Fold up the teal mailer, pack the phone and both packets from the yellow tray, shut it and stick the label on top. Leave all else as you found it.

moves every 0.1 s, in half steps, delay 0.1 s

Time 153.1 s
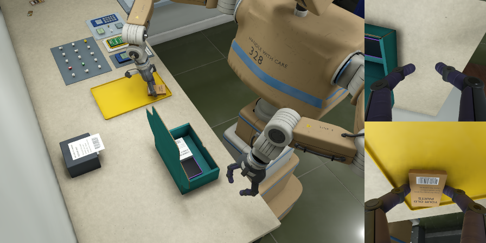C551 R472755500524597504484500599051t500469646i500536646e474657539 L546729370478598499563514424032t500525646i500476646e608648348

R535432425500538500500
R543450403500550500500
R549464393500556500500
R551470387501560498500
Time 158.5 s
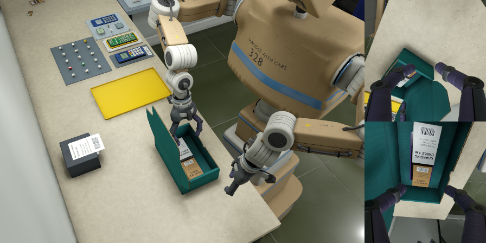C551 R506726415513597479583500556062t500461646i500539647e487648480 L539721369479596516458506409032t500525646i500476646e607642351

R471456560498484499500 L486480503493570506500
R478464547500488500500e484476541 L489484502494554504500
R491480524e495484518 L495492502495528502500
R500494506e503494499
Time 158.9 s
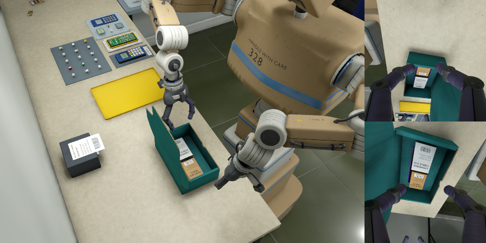C551 R501718426516597480577501564062t500461646i500539647e481642493 L536718370483597520424500436032t500525646i500476646e602638354

L504498500500500500500
hold
hold
B499502495
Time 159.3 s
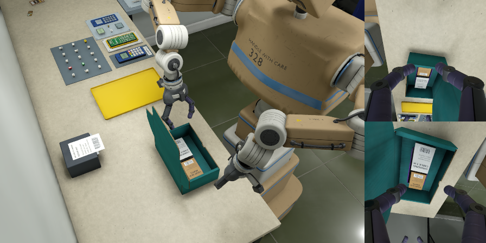C551 R501718426516597480577500564062t500461646i500539647e481642493 L536718369483597520423500436032t500525646i500476646e602638354

B496509482
B493518464
B490525449
B489528444
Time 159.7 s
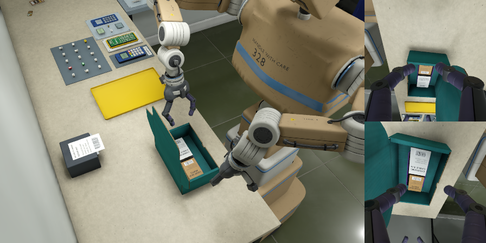C551 R503718432514597479583500556062t500461646i500539647e490642500 L532718372485597521418500443032t500525646i500476646e597638351

B489526446
B491520457
L499498504 B495512475
hold
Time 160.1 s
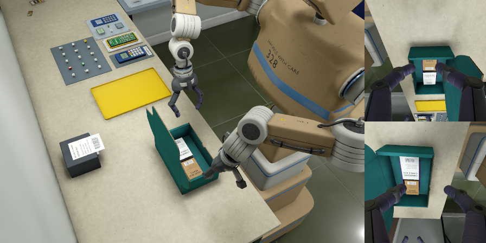C551 R507718438511597477589500546062t500461646i500539647e503642508 L529718376488597523411500454032t500525646i500476646e590638347

hold
hold
hold
L504496501
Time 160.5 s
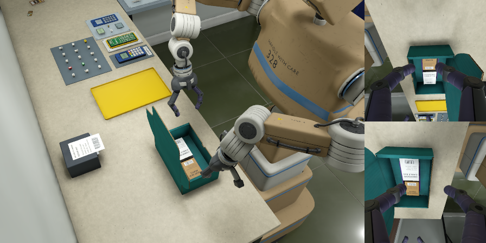C551 R507718439512597477589500546062t500461646i500539647e503642508 L529718376488597523411500454032t500525646i500476646e590638347

hold
hold
R477482510t500506500i500494500 L492476505t500495500i500505500
R451466518t500512500i500488500 L483454506t500489500i500511500
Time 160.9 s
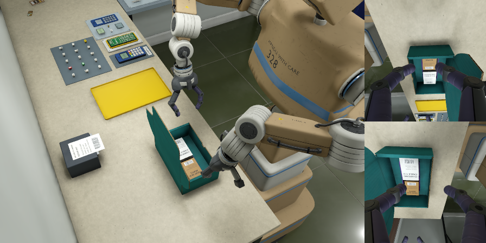C551 R505717439511597477589500545060t500462646i500538647e503641509 L528716376488597523411500454030t500524646i500477646e589637348

R438460522t500512500i500488500e509468505 L472448506t500489500i500511500
R437460519500498500500t500511500i500488500e513464494 L465456502t500498500i500503500
R438464506500498500500t500511500i500488500e516472474 L459470495501500498500t500490496i500515494
R436470495501500498500t500511500i500488500 L454478491t500498499i500503499
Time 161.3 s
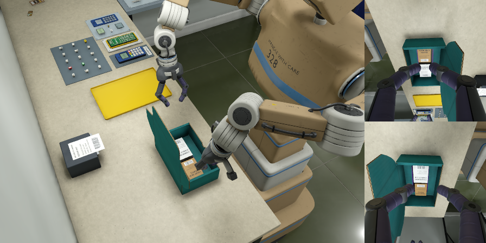C551 R491709442512597477589500546029t500478646i500523647e505634508 L520708376489597523411501454009t500513645i500488645e584632356

R437478480t500511500i500488500 L451484488501498498500t500490496i500514494
R439486468503500497500t500506498i500490497 L450490485501498496500t500502502i500497503
R444490462501502496500t500503500i500496499 L450492485t500497499i500505498
R449484453497502501500t500506498i500490496e541536404 L450490485t500503502i500495503
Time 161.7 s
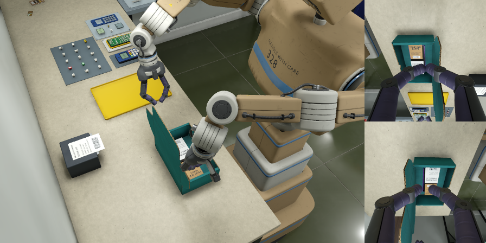C551 R477706436516596479589495546007t500487645i500511645e513637487 L509706373492597525412504453000t500509644i500493644e572636373

R473484469t500499501i500501501e519518462 L472490494t500498500i500503500
R494492493500500500500t500503499i500495499e506510489 L493492502t500503502i500496503
R503496503500500500500t500498501i500503502 L504496501
Rt500503499i500496498 Lt500502501
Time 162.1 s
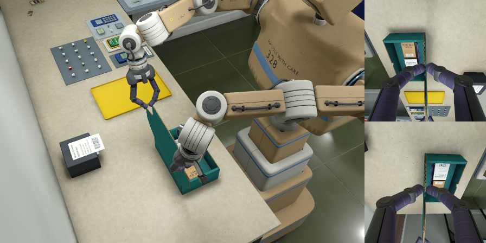C551 R473704432516596479588496546002t500490645i500508645e515638483 L504704372491597524412503453003t500511646i500491646e569640379

R506500502t500499502i500503502
Rt500501500i500497500 Li500499500
Rt500498501i500503502
R504498506 L507498503
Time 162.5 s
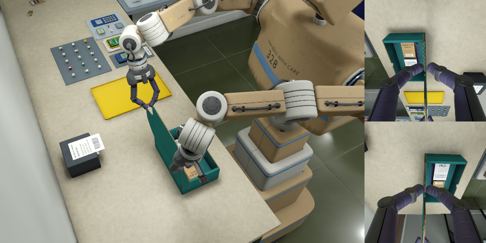C551 R473705432515596479589496546001t500490645i500508646e515638483 L504705372491597524412503453005t500511646i500490647e569640379

Ri500503501 L510498502
R504498506e501514492
hold
hold
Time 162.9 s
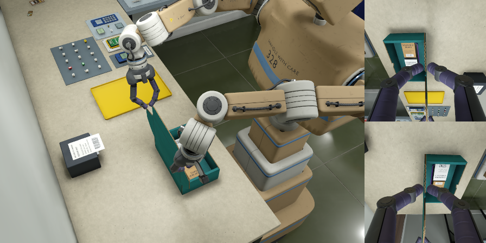C551 R473705432515596478589496546005t500489646i500510647e515639482 L505705372491597524412503453005t500511646i500489647e569639378

R516502487489502496500 L496498522512502507500
R527502469474502490500 L486500542524502516500
R533504459465502491500 L482504553528500523500e515510448
R536504456462500498500 L482506558523500530500e535512413
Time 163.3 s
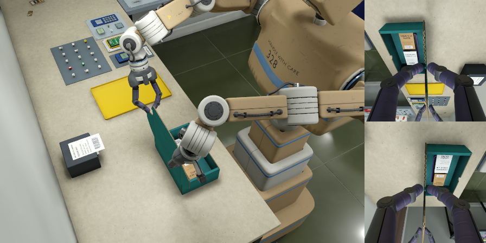C551 R476705427519592467589498546005t500489646i500510647e513639485 L502705378484592535411502454005t500511646i500489647e570640376

R536502460463498514500 L489502551510504540500e557526385
R534496466461496530500e447552611 L494496545498504551500
R530492471460496538500e458570600 L496492539490502554500
R530496484462498550500e473568588 L504496536482502559500
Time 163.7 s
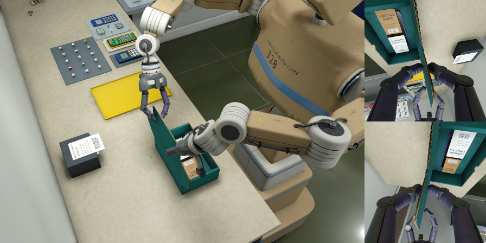C551 R483706417506580441585527545006t500488646i500511647e501649510 L498705388455581538414472457005t500511646i500489647e584647349

R531500497461500562500e482564587 L516502532473502567500
R532502506461500569500e493562581 L525504524467502571500
R529502509460498571500 L525504518466502573500
R523506507464498566500 L521508512468502567500
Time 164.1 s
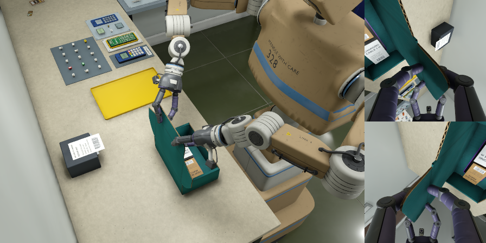C551 R488706417472555421559574531007t500488646i500512647e499662528 L500705393420555524440426470007t500512646i500489647e596658338

R516506504469500559500t500501500 L514508509471500560500
R512510502471500553500i500498499 L509510505473500554500
R509514504469496553500 L507514505474504557500
R505514504468494556500t500503499i500497499 L506514500474506558500i500502499
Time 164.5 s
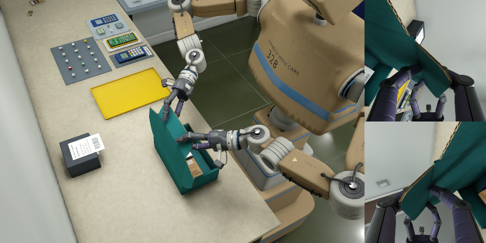C551 R490706418459528413530594516010t500487647i500513647e501677534 L502706395405528517470406485009t500513646i500488647e602673335

R502512505471494553500 L507514498473506554500i500502500
R504510506476494546500t500504499 L506510500476506546500t500497499
R505506504484494530500i500497500 L504506501484506530500i500502500
R504502501494498511500 L503502503496502511500t500496499
